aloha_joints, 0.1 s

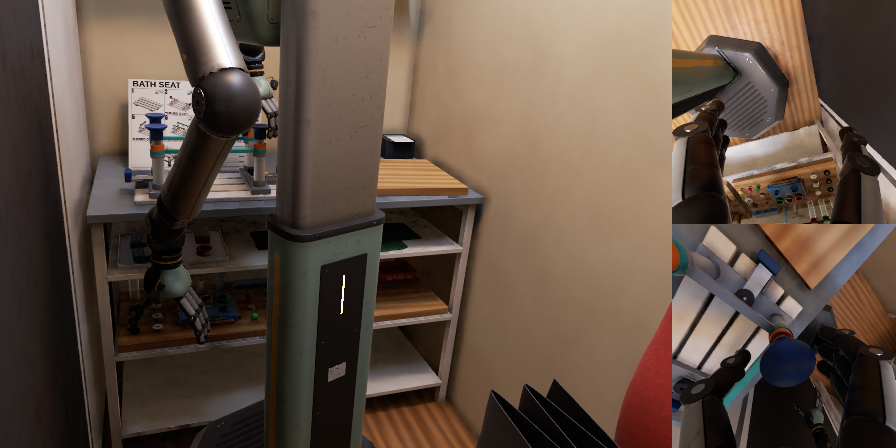R joints 92 30 -119 114 -69 -3 -32, 398 -162 989, -12 -7 -99, -91 -40 13, 79, tips 0 -49 145, 23 47 147, 0 48 147, -23 47 146. L joints -48 1 0 95 0 -47 -131, 75 251 670, 0 2 -100, 66 75 1, 126, tips 0 76 145, 23 -74 147, 0 -74 147, -23 -74 147. Torso joints 911. Base. Camera -900 644 1301, 71 -61 -35, -63 -78 6
[-0.835, 0.021, 0.007, 1.655, 0.005, -0.822, -2.289, 1.00, 0.000, 0.076, 0.145, 0.023, -0.074, 0.147, 0.000, -0.074, 0.147, -0.023, -0.074, 0.147, 1.613, 0.527, -2.072, 1.984, -1.200, -0.050, -0.563, 0.62, 0.000, -0.049, 0.145, 0.023, 0.047, 0.147, 0.000, 0.048, 0.147, -0.023, 0.047, 0.146, 0.911, 0.000, 0.000, 0.000]

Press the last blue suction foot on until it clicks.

[-0.835, 0.021, 0.006, 1.655, 0.006, -0.822, -2.290, 1.00, 0.000, 0.076, 0.145, 0.023, -0.074, 0.147, 0.000, -0.074, 0.147, -0.023, -0.074, 0.147, 1.608, 0.535, -2.075, 1.997, -1.189, -0.078, -0.559, 0.62, 0.000, -0.049, 0.145, 0.023, 0.047, 0.147, 0.000, 0.048, 0.147, -0.023, 0.047, 0.146, 0.911, 0.000, 0.000, 0.000]
